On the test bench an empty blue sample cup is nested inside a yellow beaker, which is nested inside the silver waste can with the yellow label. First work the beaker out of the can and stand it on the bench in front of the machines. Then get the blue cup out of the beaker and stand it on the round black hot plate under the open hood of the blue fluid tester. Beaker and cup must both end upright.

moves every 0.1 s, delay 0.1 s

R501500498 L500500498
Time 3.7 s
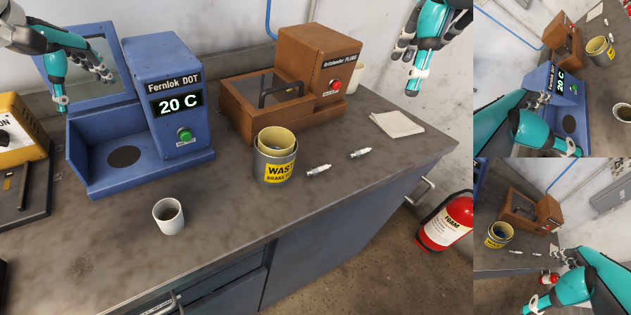C545 R541530306500600500532500595063t510492581i514569582m503570583r492570580l481569568e571515254 L453543315500600500468500405063t510508581i514431582m503430583r492430580l481431568e418539268

Lt500501500i500498500
Lt500505498i500493497m500496498r500498499
Lt500511494i500488493m500490494r500493496l500496498
Lt499514491i500482488m500487492r500487492l499492494
Lt500512491i500488492m500488492r500486491l498488489
Lt500508493i500491492m500490493l498488488
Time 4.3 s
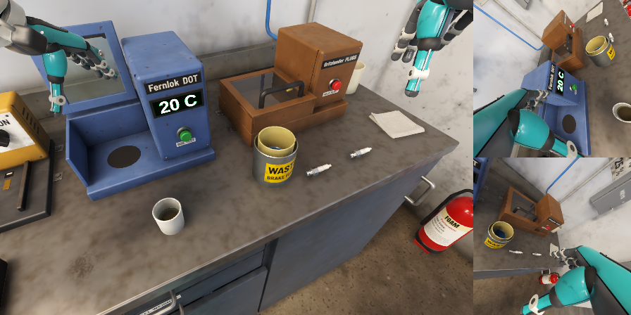C545 R541530306500600500532500595063t510492581i514569582m503570583r492570580l481569568e571515254 L453543315500600500468499405063t510517577i514421577m503422578r492424577l481429566e418539268

Li500495494r500493495
hold
Li500497496r500498498
L504501499t500496503i500505502m500505503r500505503l501502503
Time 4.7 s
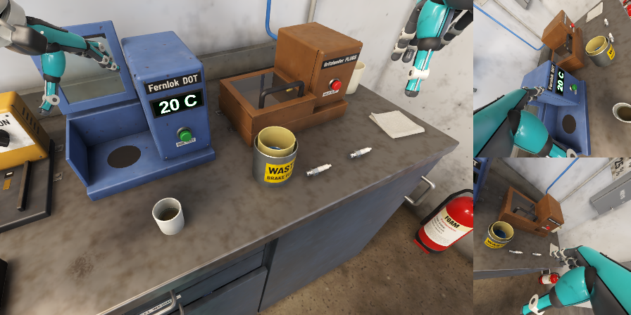C545 R541530306500600500532500595063t510492581i514569582m503570583r492570580l481569568e571515254 L453543315500600500468499405063t510525570i514413572m503412571r492412569l480418556e418539268

L513505503500501500500t499496504i500505503m500505504
L524509509500502500500t500497503i500504502
L536513514501502500500i501500499
L544515517501503500500t501499500i501499497
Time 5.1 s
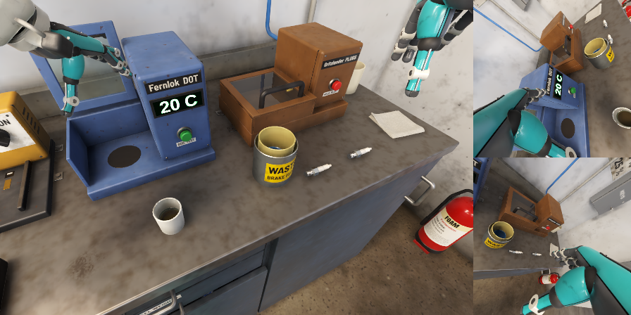C545 R541530306500600500532500595063t510492581i514569582m503570583r492570580l481569568e571516254 L458545318500600499467499406063t509521573i513419576m503417575r492417572l481420558e422543274

L547516518500503500500i500498497
L547517518500503500500i500499498
L547517518501503500500
L546517519501503500500
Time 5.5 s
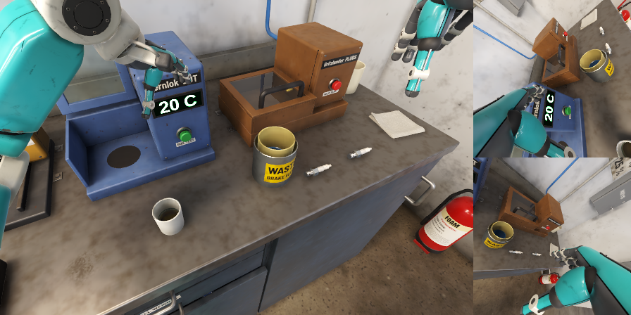C545 R542527307500600500532500595063t510492581i514569582m503570583r492570580l481569568e572512255 L479548328500600499463499407063t510521573i514418574m503417575r492417572l481420558e437545288

R500499498 L546517519501503500500
L547517519501503499500
L547517519501503499500
L546518519500503500500
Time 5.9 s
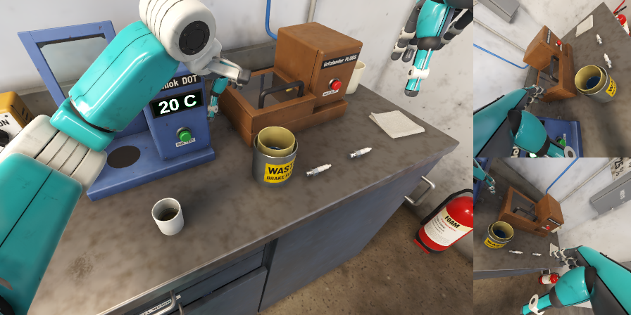C545 R542526307500600500532500595063t510492581i514569582m503570583r492570580l481569568e572512255 L499556337500600500459500409063t510520573i514418574m503417575r492417572l481420558e453548294

L545520519500503500500
L540524517501503499500
L530530512501502499500
L518531507
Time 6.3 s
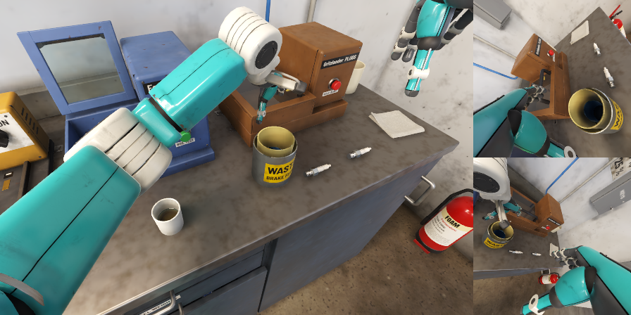C545 R542526307500600500532500595063t510492581i514569582m503570583r492570580l481569568e572512255 L518565346500600500455500411063t510520573i514418574m503417575r492417572l481420558e471547296

L507526503500501499500
L501517500
L499507498
L498502497
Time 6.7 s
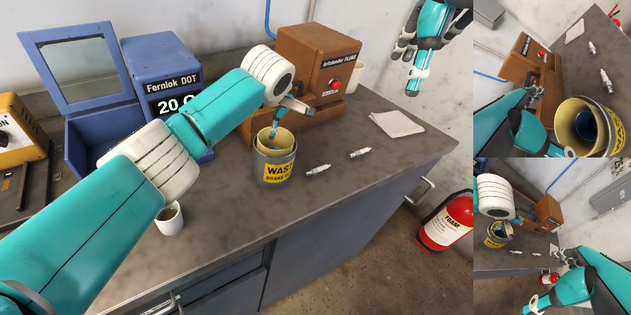C545 R542526307500600500532500595063t510492581i514569582m503570583r492570580l481569568e572512255 L523576349500600500453500412063t510520573i514418574m503417575r492417572l481420558e477549294

hold
hold
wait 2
L498498496
hold
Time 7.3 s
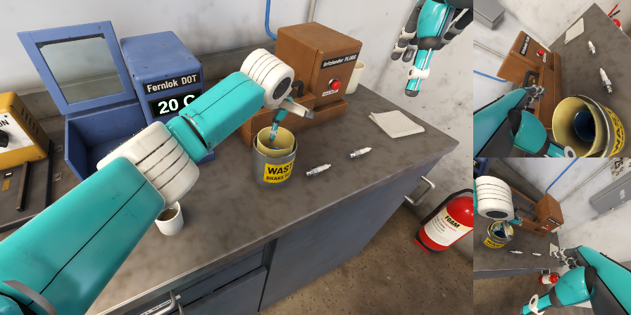C545 R542526307500600500532500595063t510492581i514569582m503570583r492570580l481569568e572512255 L523577349500600500453500411063t510520573i514418574m503417575r492417572l481420558e477549294

L498499496
L498499497
hold
hold
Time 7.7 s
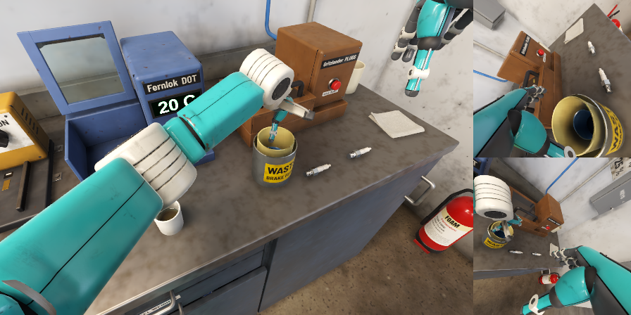C545 R542526307500600500532500595063t510492581i514569582m503570583r492570580l481569568e572512255 L523577348500600500453500411063t510520573i514418574m503417575r492417572l481420558e476550294

L498507498t500498503i500504503m500504503r500504503l501503503
L497514498
L497516498
L498515498t499498501i500502501m500501500
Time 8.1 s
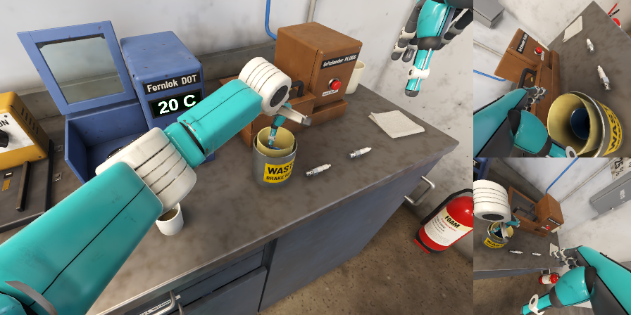C545 R542526307500600500532500595063t510492581i514569582m503570583r492570580l481569568e572512255 L522581348501600500454500411063t510518576i514421577m503420578r492420575l481423561e476551294

L499513497t500497501i500504502m500502501
L499511497t500499500i500501500m500501500
L499506498i500499499
Li500498499m500499500
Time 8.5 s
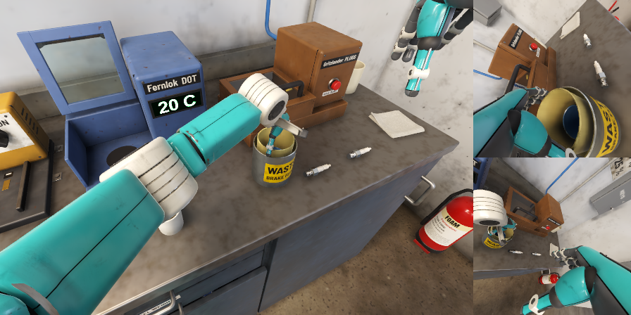C545 R542526307500600500532500595063t510492581i514569582m503570583r492570580l481569568e572512255 L522586349500600500454500411063t510516577i514423578m503422578r492421575l482423561e476554293

L499499497m500499500
Lt500497502i500504503m500505503r500505503l500505504
Lt500495502i500505503
Li500506504m500506503r500505503
Lt500497502i500505503m500504502r500504502l500504503
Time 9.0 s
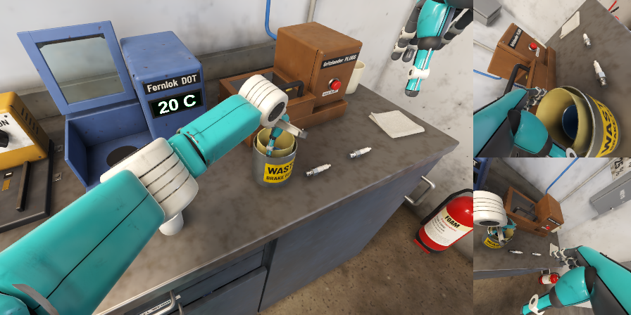C545 R542526307500600500532500595063t510492581i514569582m503570583r492570580l481569568e572512255 L522586348500600500454500411063t510515578i514424579m503425580r492424577l482427564e477554293

Lt499498501i500504501m500501500r500506502l500505503
Lt500491503i500508502m500503500
Lt500482504i500511503m500504500
Lt501481505i499511503m500505501r500503501
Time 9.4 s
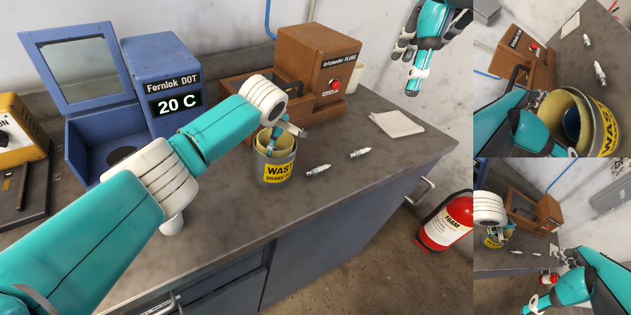C545 R542526307500600500532500595063t510492581i514569582m503570583r492570580l481569568e572512255 L522586349501600501454501411063t510513579i514426580m502427581r492430579l482433568e477554293

Lt500481504i499514504m500508502r500505501l500502501
Lt500480503
hold
Lt499481503i499513504
L498501498500499501500t498483503i499512504r501505501
Lt497485503i499511504
Lt497486502m501507501
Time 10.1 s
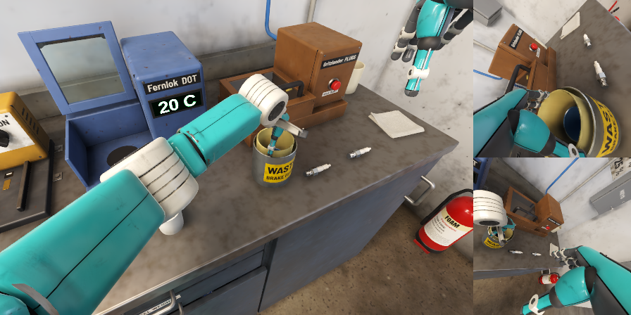C545 R542526307500600500532500595063t510492581i514569582m503570583r492570580l481569568e572512256 L522586349500600501454501411063t511512580i514426580m502427582r491430580l482434569e477554293

L499500497500500500500t497488502i499510503m501506501r501504501
L498495498t497489502i499509503
L498488498t497491502i499509503
L499478497t497492501i499508503
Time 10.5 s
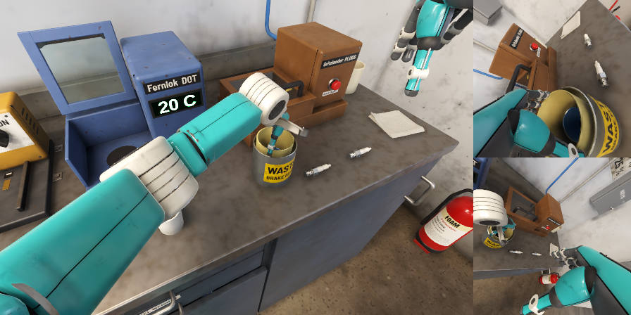C545 R542527308500600500532500595063t510492581i514569582m503570583r492570580l481569568e572512255 L522585349500600500454500411063t511511580i514426580m502427582r492430580l482435569e477554293

L499471497m501506501
L499465497t497493501
L499461497t498492501
L499461498t498488502i499510503m501507501r501505501
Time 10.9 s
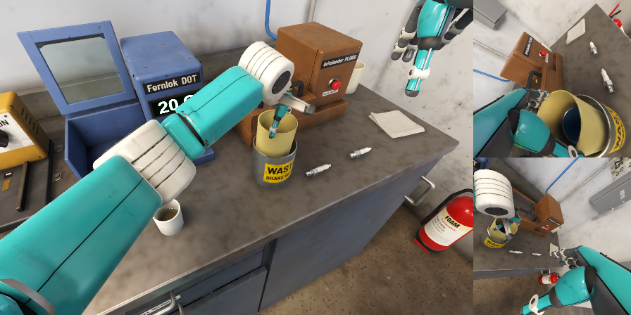C545 R542526307500600500532500595063t510492581i514569582m503570583r492570580l481569568e572512255 L522572348500600501454501411063t510512579i514427580m502427582r492430580l482435569e476549294

L499464498t498485503i499511503m501508501
L499472497t498483503i499512503m501509501r501506502
L499481497t499482503
L498490498
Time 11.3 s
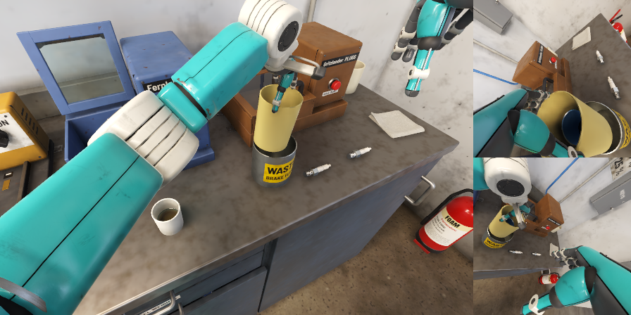C545 R542526307500600500532500595063t510492581i514569582m503570583r492570580l481569568e572512255 L522559348500600501454501411063t509512579i514428581m503428582r492430580l482435569e478541296

Lr500504501
hold
L499499497
L498499497
L490499494500498499500
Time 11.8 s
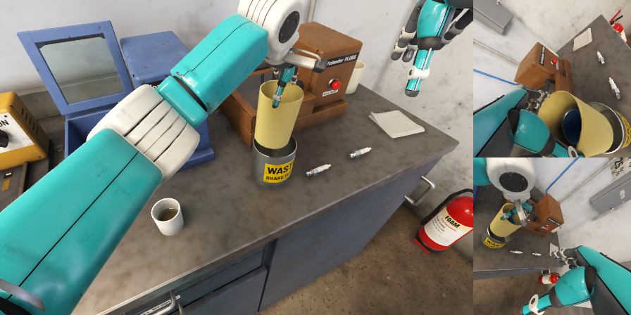C545 R542526307500600500532500595063t510492581i514569582m503570583r492570580l481569568e572512255 L522557348500600501454501411063t510512579i514428581m503428582r491430580l482435569e478540296

L480499490500496499500e479508503
L468500485500494499500e466512502
L459500482500492498500
L454501481500490497500
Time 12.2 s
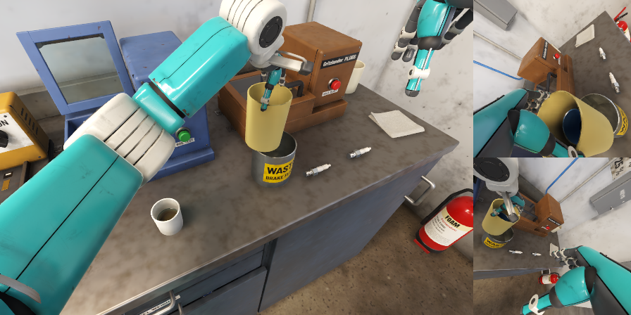C545 R542526307500600500532500595063t510492581i514569582m503570583r492570580l481569568e572512255 L515557345501600501459501409063t510512579i514428581m503428582r491430580l482435569e468544297

L454505481500490497500
L461515483500492498500
L470525486500494499500t500482503i498510503r501504501
L482533491500496499500
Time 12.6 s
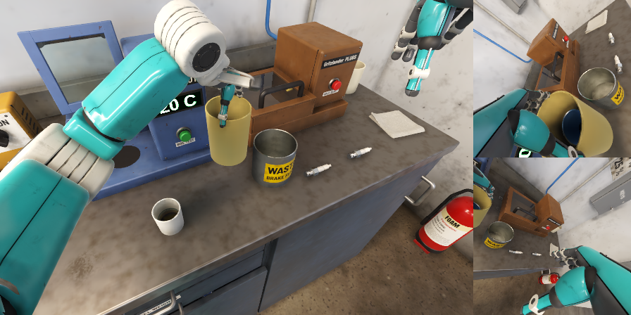C546 R542525305500600500532500595063t510492581i514569582m503570583r492570580l481569568e572510253 L497559336505600502471503404063t510512579i514428581m503428582r491430580l482435569e451549291

L492538495
L498538497
L499535498
L500526498
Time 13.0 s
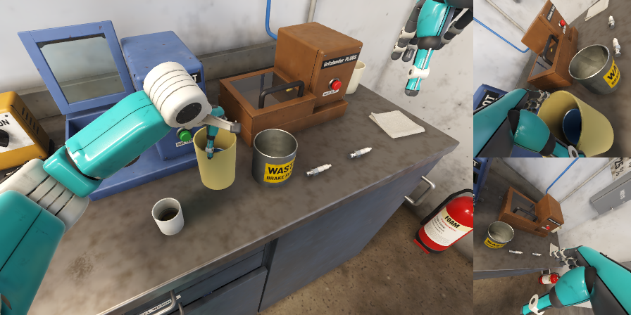C545 R542526307500600500532500595063t510492581i514569582m503570583r492570580l481569568e572512255 L492576336506600502475503403063t511512579i514428581m502428582r492430580l482435569e444558287

L500517498
L500511499
L500508499
L501504498
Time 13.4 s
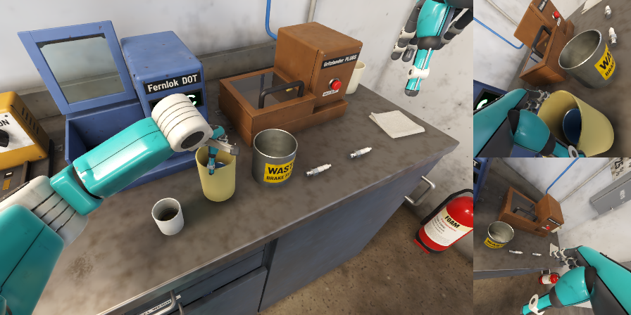C545 R542526307500600500532500595063t510492581i514569582m503570583r492570580l481569568e572512255 L491585336506600502475503403063t511512579i514427581m502428582r492430580l482435569e443562284

hold
Lt498481503i499509503
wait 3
L501499499
L502500499
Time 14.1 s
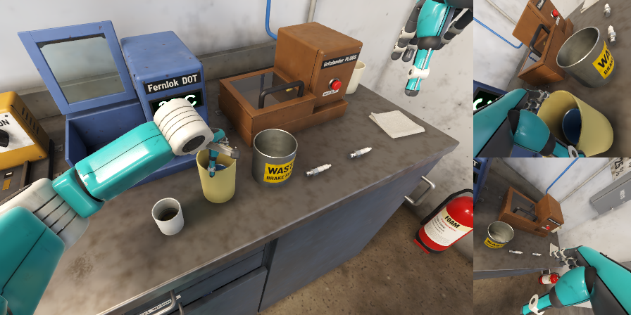C545 R542526307500600500532500595063t510492581i514569582m503570583r492570580l481569568e572512255 L492587336506600502475503403063t511512579i514427581m502428582r492430580l482435569e443562284

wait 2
L500499499
hold
Lt499491502i499504502m501505501r501502501
Lt499500500i500499500m500500501r499500500
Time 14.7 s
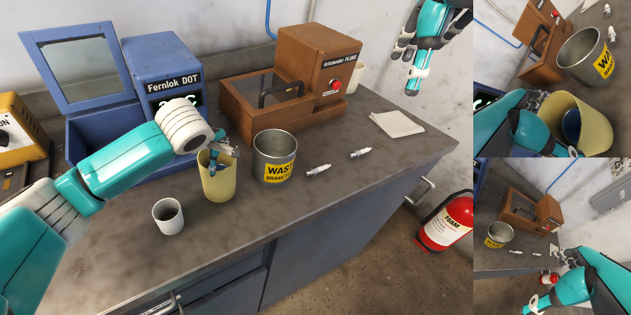C545 R542526307500600500532500595063t510492581i514569582m503570583r492570580l481569568e572512255 L492587336506600502475503403063t510512579i514427581m502427582r492429580l482435569e444562284

L500500498t500502499i500498499m500498499r500498499l500498499
Lt502505498i500496498m500496497r500496498l500495497
Lt501507495i500490493m500493494r501490494l500491495
Lt500509493i500489491m500491493r500492495l499490493
Lt499504496i500491493m500494495r500493495l499491493
Li500498497m500497498r500496497
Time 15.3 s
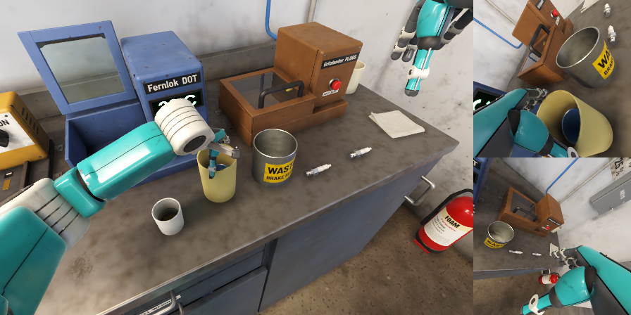C545 R542526307500600500532500595063t510492581i514569582m503570583r492570580l481569568e572512255 L492587336506600502475503403063t511520575i514418576m502420577r492421576l481426564e444562284

Li500502501l500497497
hold
L501496499r500499499l500499499
L500490498
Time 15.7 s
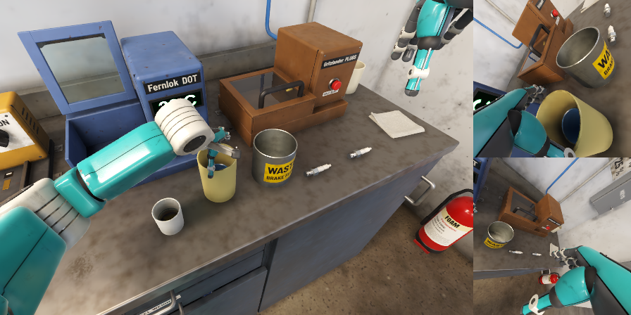C545 R542526307500600500532500595063t510492581i514569582m503570583r492570580l481569568e572512255 L492587336506600502475503403063t510521573i514417574m502417575r492417573l481421559e444562284

L500484498
L500479499
L500480499
L500484498
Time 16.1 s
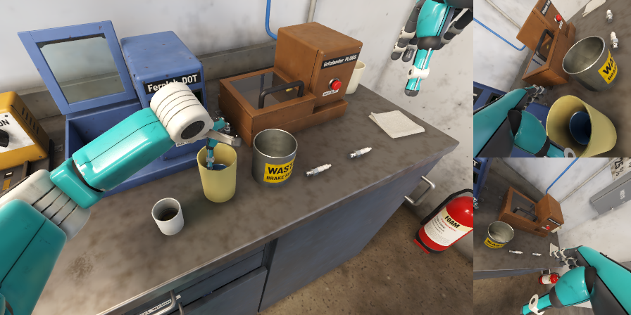C545 R542526307500600500532500595063t510492581i514569582m503570583r492570580l481569568e572512255 L492580336506600502475503403063t510521573i514418574m502417575r492417572l481420559e444560286

L500490498
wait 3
L501499498t500499501
Lt500497503i501503503m501502502r500506503l500501501
Lt501493505i501508505m501506504r500530504l501514509
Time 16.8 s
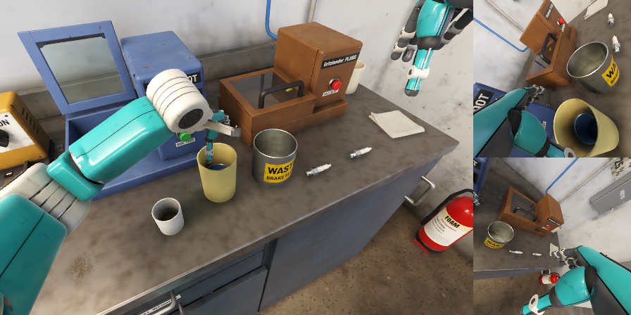C545 R542526307500600500532500595063t510492581i514569582m503570583r492570580l481569568e572512255 L492576336506600502475503403063t510521573i514418574m502417575r492417572l481420559e444559287

Lt501490506i501511507m501510506r501551489l503539509
Lt501490505i501510505m501511506r501548473l505551490
Lr502528468l504539473
hold
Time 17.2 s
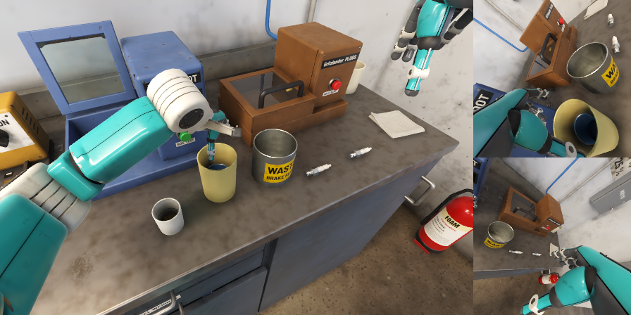C545 R542526307500600500532500595063t510492581i514569582m503570583r492570580l481569568e572512255 L492576336506600502475503403063t511512579i515427581m503426580r492465565l483457568e444559287

Lt500499501l501503487
Lt499500500l501500496
L500500498499500501500t498484501i500515501m500513500r500500499l501500498
L500500498497500502500t499485501l500500498
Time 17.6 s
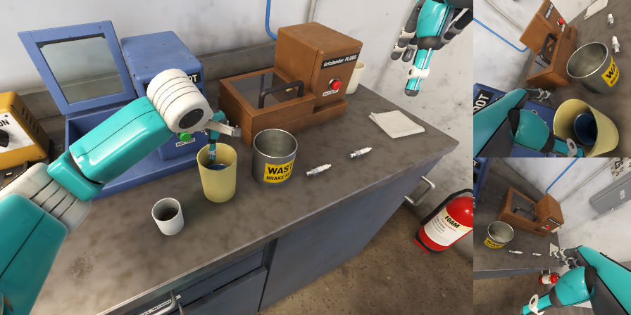C545 R542526307500600500532500595063t510492581i514569582m503570583r492570580l481569568e572512255 L492576336506600502475503403063t511508581i516430582m504430582r494474544l486474542e444559287

L500500497495500502500t499486500i500513500m500512500
L500500497494500502500t500489500i500511500m500512500
L500500497493500503500t500488500i500512500m500512500
L500500497493500503500t500493500m500512500
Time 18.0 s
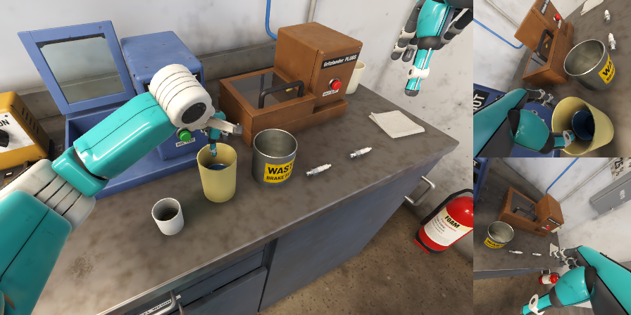C545 R542526307500600500532500595063t510492581i514569582m503570583r492570580l481569568e572512255 L492577336503600495475496403036t510492582i516447583m504445583r494473544l486474540e446558288

L501501497494500502500t500495500m500505500
L500501497494500502500i500501500m500501500
L500500497494500503500t501493498i500503499m500502499r500500499l500500499
L500500497494501503500t500498500i500501500m500502500r499500500
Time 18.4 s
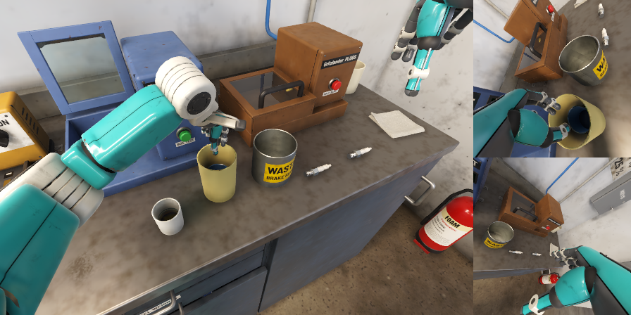C545 R542526307500600500532500595063t510492581i514569582m503570583r492570580l481569568e572512255 L492577335499599485475486404019t510484582i516456583m504455583r494473544l486474540e448557289

L500500497494500502500t500495498i500503499m500503499r500500499
L500501497493500502500t501490497i499505498m500505498r500500498l500500499
L501501497493500503500t500501500i500499500m500500501r500500501l500500501
L500500497494500503500t500504502i500497501r500500501
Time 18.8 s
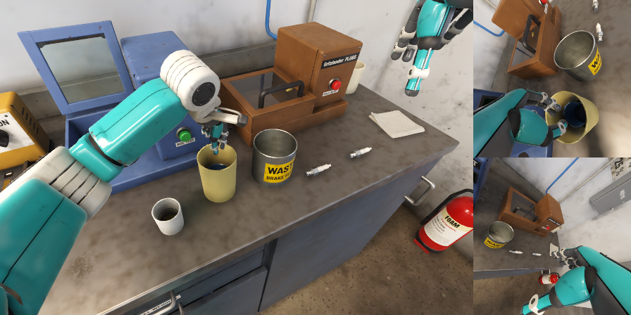C545 R542526307500600500532500595063t510492581i514569582m503570583r492570580l481569568e572512255 L492578334496597475475475406009t510478581i515459582m504458582r493474543l486474539e451556291

L500500497494500502500m500497501
L500501497494500502500m500499500
L500501497494501503500t500501500
L500501496494501503500
